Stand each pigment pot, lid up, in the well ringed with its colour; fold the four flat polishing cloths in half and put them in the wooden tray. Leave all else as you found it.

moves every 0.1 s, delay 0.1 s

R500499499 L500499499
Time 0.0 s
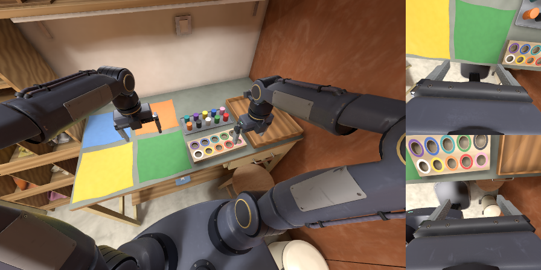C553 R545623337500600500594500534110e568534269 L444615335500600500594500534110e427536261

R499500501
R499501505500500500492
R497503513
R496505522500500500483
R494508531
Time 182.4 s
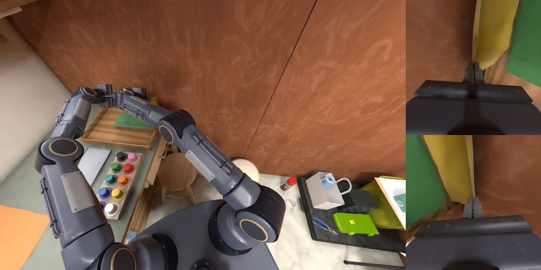C553 R426637417511559580508419559002e481588323 L381637423511559580492581442002e397595301

R501509491497500500500 L499508490497500501500
R500508489496500501500 L499507490496500501500
R500507489495500501500 L500507489495500501500
R501507489495500501500 L500506489495500501500
R501507490495500501500 L500506489495500500500
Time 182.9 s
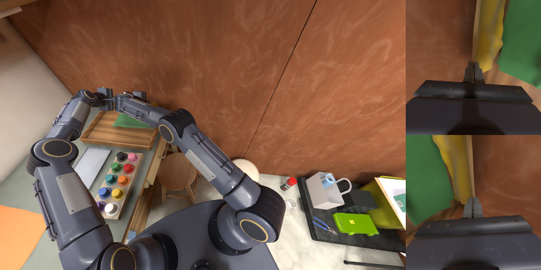C553 R425642413510564576509424564002e481587323 L380641419510564576491577436002e395592299

R501507490495500501500 L500507490495500500500
R501506490495500500500 L499507489495500501500
R501507489495500500500 L500507489496500501500
R500507489496500501500 L500507489496500501500
R500507490496500501500 L499507490495500501500
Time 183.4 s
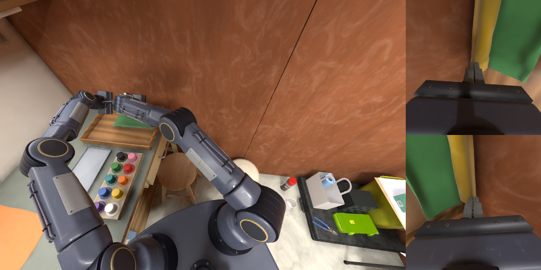C553 R424645408509570571509429570002e482586323 L380645414510570571491572431002e395591298

R500507490496500501500 L500507490495500501500
R501508489495500500500e502504505 L500507490496499501500
R501508489495500500500 L500507489496499501500
R501508490496501501500 L500507489496500501500
R500508490496501501500 L500508489496500501500
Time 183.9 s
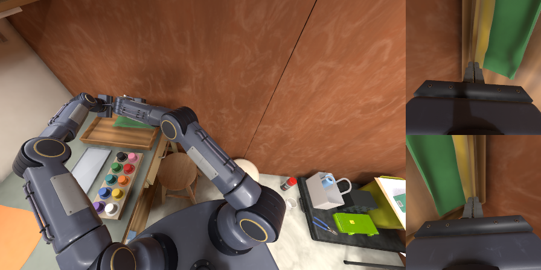C553 R424650403509576564510435576002e483586324 L379650409508576565490565425002e394588296

R500508489496500501500 L499508489496500500500
R500508489496500500500 L500508490496500500500
R501508490496500500500 L500508490495500501500
R501508490496500501500 L500507490496500501500
R501508490496500501500 L500507490496500501500
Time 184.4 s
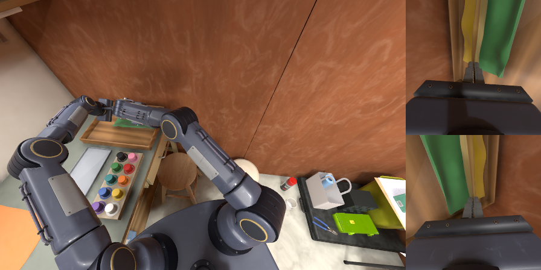C553 R423655398508580559511441580002e483586324 L378655404508580559490560420002e394587295

R500508489496500501500 L500508489496500501500
R500508490496500500500 L500508490496500501500
R501507491496500500500 L500507491496500501500
R501504494 L500504493
R501503496498500501500 L501502496498500500500
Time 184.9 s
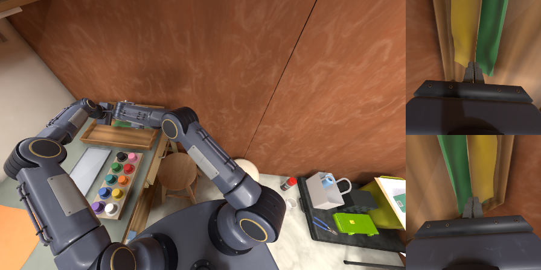C553 R422659393507584553511446584002e483586324 L378659399507584554489554417002e393587295

R501501497
hold
L501499499
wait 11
R502499499500500500520 L501499500500500500520
hold
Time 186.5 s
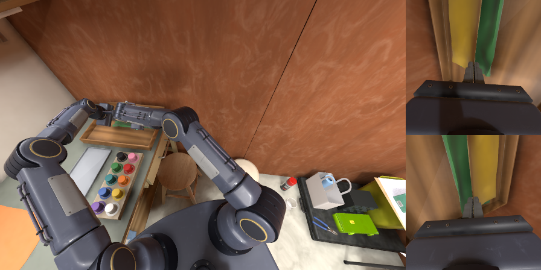C553 R422660393507585552511447584002e484586325 L378660399507585553489553416002e393587295

L501499499
hold
hold
hold
hold
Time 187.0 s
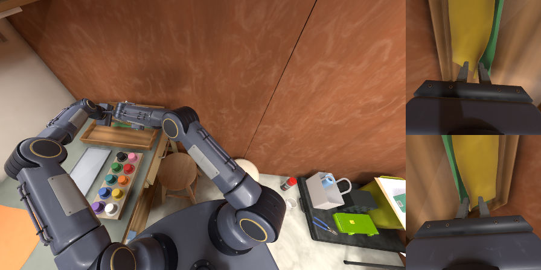C553 R422660392507585552511447584022e484586325 L378660399507585553489553416022e393587295

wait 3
R501498498 L501498497
R501497495499500500500 L501497495499500501500
R500495492498500500500 L500495492498500501500
R500494490498500500500 L500493490
R500492488497500501500 L499492488497500500500
R500490487496500501503 L499490487496500500503
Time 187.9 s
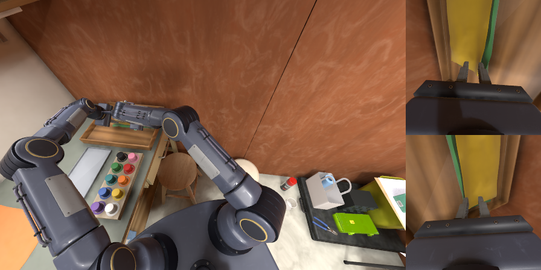C553 R422659390507586550511449585022e484585324 L377658396506586551489552415022e393584293

R500485489494500501500 L500485489494500501500
R501482490493500501508 L501482489493500501507
R503477490492500501500 L504477490492500501500
R507476490491499501512 L506476489491499501510
R513477489490498501500 L513476486490498501500
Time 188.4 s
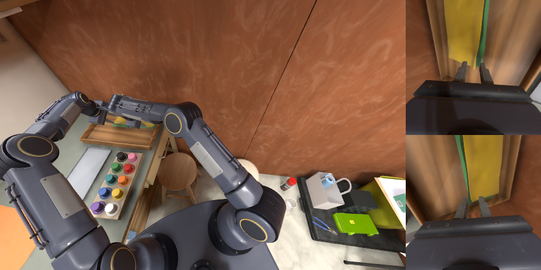C553 R422650384505592540512460591034e488579324 L377649390505591540488541409034e396578293

R521480488490497501504 L520480483490497501504
R527484487492496500500 L528484480491496501500
R532489486493495500504 L533489478493495500503
R535493486493495500500 L535492477494495500500
R536493487494495500503 L535493478494495500504
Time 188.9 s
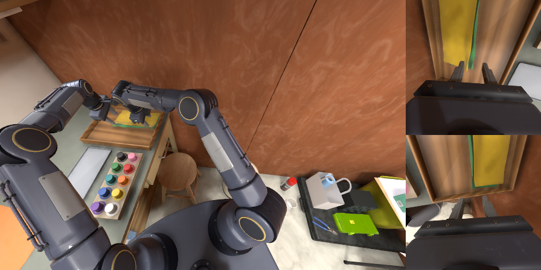C553 R434642378502597526506474596042e503567327 L389641381502596526495526404041e403566289

R536493486494495500500 L536493478493495500500
R534493486494495500504 L534493478494495500504
R535493486494495500500 L536493477494495500500
R535493486494495499503e533489502 L535493478494495499503
R535493486494495499500e533491501 L536493478493495499500
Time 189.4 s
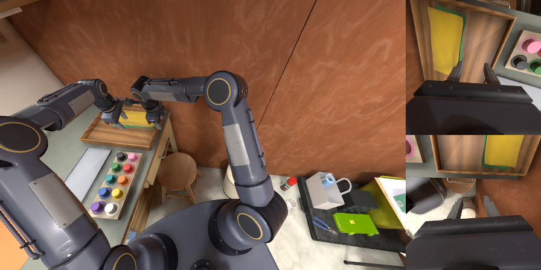C553 R450639371500599517498483599049e517558327 L405639371500599517503517402049e409557286

R535494486493495500504e531491499 L535493478494495500503
R533494487494495500500 L534494478494495500500
R532494488494495500500 L532494479494495500503
R528494488495495500500 L528495482495496500500
R524495490496496499503 L523495485496496500500
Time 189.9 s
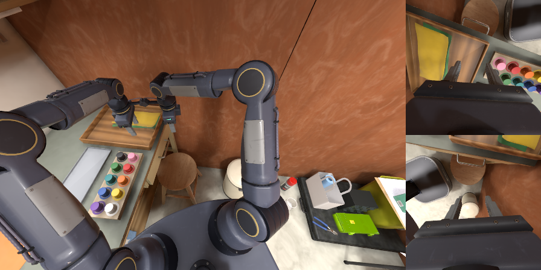C553 R468635364499600505488495599056e535552325 L424635359499600505513505401058e417550282

R519496492497497499500 L519495487497497499500
R515497494497498500500 L515496490497498499500
R510497495498499500500 L510498493
R506498497 L507499495499499500500
R503499498
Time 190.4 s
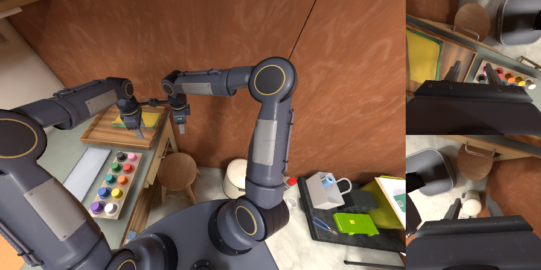C553 R476634361500600500483500599059e541550323 L432634354500600501517501401058e419548281

hold
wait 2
R500499499
hold
R499499499
L499500499
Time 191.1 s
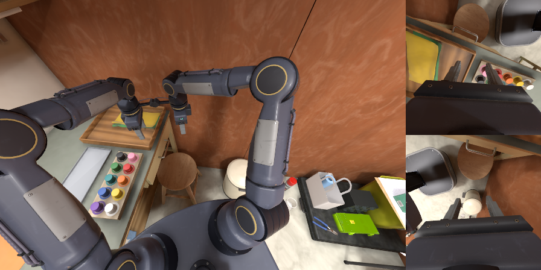C553 R477634361500600500483500599059e541550323 L432634354500600500517500401058e420548281

R499499499
L500499499
hold
hold
B499500507
B496500521
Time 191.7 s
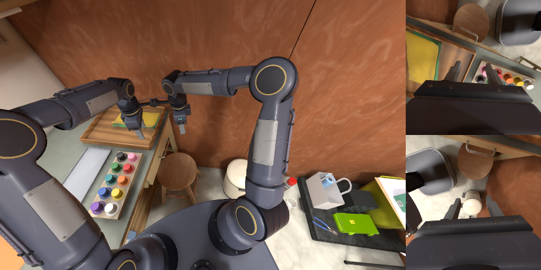C553 R476634361500600500483500599059e540550323 L432634354500600500517500401058e419548280

B493500537
B490500550
B488500560
B486500569
B485500575
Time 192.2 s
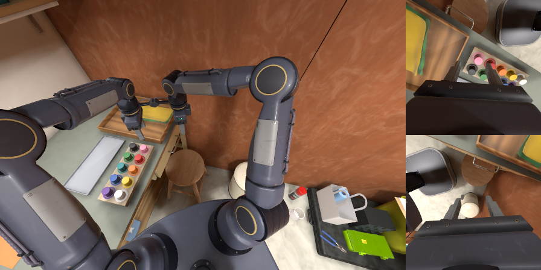C553 R476634361500600500483500599059e539550323 L432634354500600500517500401058e419548278

B485500577
B486499575
B487499570
R501500500 B488500561
B490501550
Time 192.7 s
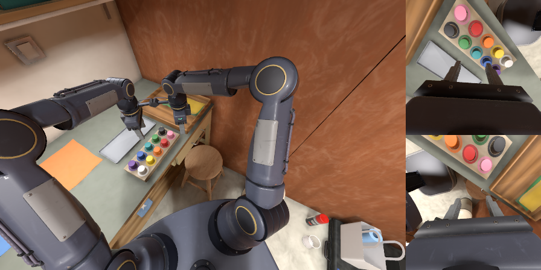C553 R476634361500600500483500599059e541550323 L432634354500600500517500401058e420548281

B493500536
B496500522
B499500510
B503500511
B507501523
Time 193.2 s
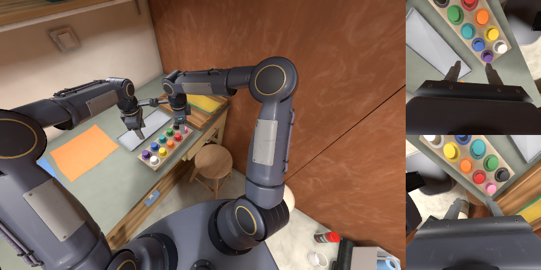C553 R476634361500600500483500599059e540550324 L432634354500600501517500401058e419548281

B510501538
B514502552
B516502562
B519503570
B520503574
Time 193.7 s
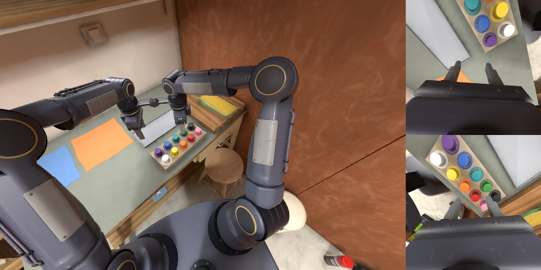C553 R476634361500600500483500599059e538550325 L432634354500600500517500401058e418548280

B521503578
B521503580
B520503576
B519503572
B517503564
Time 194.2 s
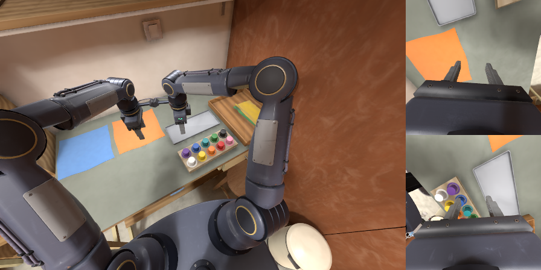C553 R476634361500600500483500599059e541550323 L432634354500600500517500401058e419548280

B515502556
B511502543
B508501530
B504501516
hold
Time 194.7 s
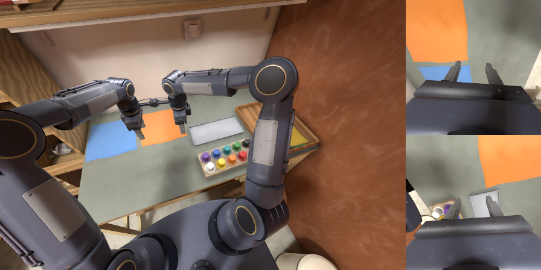C553 R476634361500600500483500599059e541550323 L432634354500600501517500401058e420548280

hold
hold
hold
hold
R500500501 L500500501
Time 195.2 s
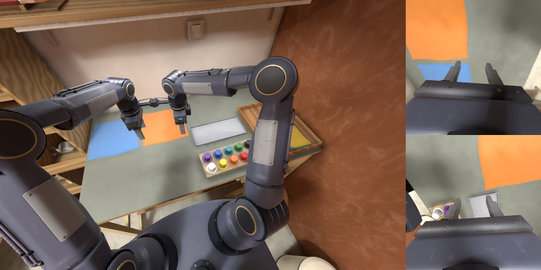C553 R476634361500600500483500599059e541550323 L432634354500600500517500401058e419548281

R499501503 L499501502
R498503507500499500500 L498503506500499500500
R496504511 L497505509
R495506516500499500500 L496506514500499500500
R494508520500498500497 L494507518500499500500
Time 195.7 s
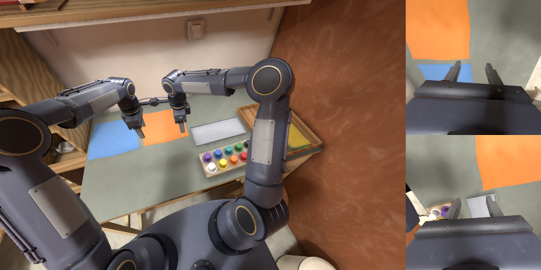C553 R475635365500600500483500598059e538553326 L431635357500600500518500402058e420551285

R493510524 L493510522500498500500
R491512529501498500500 L492512525501497500497
R490513532501498500500 L491513528501497500500
R490514534500497500500 L490514530500498500500
R490513534500497500500 L491514530500498500500
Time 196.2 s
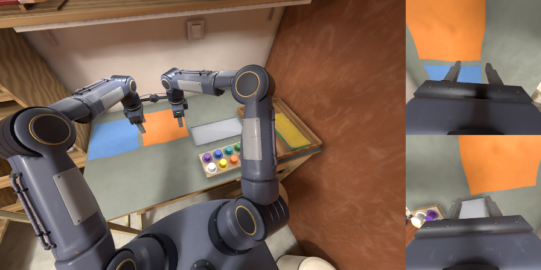C553 R471641378500600500479500598056e532560333 L427640368500600500522500402058e420559293

R490514534501497500497 L491514529501497500500
R490514532 L491514528501497500500
R490515532501498500500 L491515528500497500497
R492518528500498500500 L492519525
R494522521500498500500 L494522519501499501500
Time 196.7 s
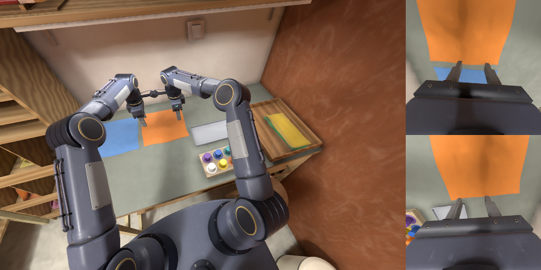C553 R466648396500600500475500597053e521575341 L423648384501600500526500404052e423576306

R496523513 L496523512501499501500
R497522508501499501500 L498522507
R498519503 L499519502
R500516500 L500516500
R500510499 L500510499
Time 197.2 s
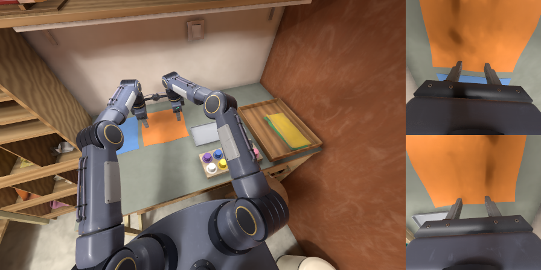C553 R464661403500600500473500596053e515588344 L421660390500600500527500404052e426590313

R501506499 L500506499
L500502498
hold
R500499499
hold
